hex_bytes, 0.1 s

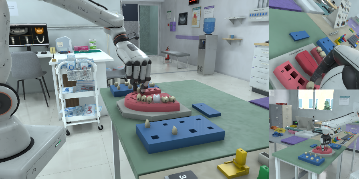R 14 232 802, 0 100 0, 64 0 -77, 11, tips 21 43 177, 22 86 179, 10 64 89, -15 61 80, -31 59 73. Base. Camera 301, -1 28 96, 100 2 0

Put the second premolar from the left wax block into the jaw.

800800800800800800CA77FF7EB8007FF81D7FF7FA80682D8077EE80E8017FC81F800800800
